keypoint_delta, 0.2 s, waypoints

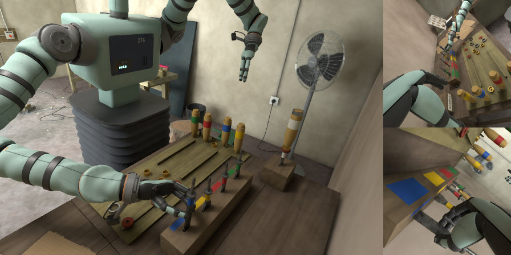R 9 386 327, 80 17 -57, 57 3 82, 13, tips 12 25 104, 19 51 106, 6 51 105. L 208 213 816, 0 100 0, 25 0 97, 81, tips 13 10 103, 20 -89 104, 5 -89 105. Base. Camera 491, 2 48 88, 100 -5 0

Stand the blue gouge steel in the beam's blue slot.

R498502498508498512493496491t502517495i499491497m499493497 L501500500498500501500500500t500500500i500500500m500500500 B500500500
